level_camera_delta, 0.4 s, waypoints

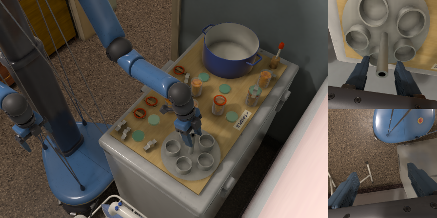R -490 1047 596, 0 100 0, 59 0 81, 94. L 99 1014 579, 25 95 -18, 60 0 80, 50. Base. Camera 2000, -1 82 57, 100 1 0

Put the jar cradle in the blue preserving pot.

R500500500 L499518500500500500500 B500500500
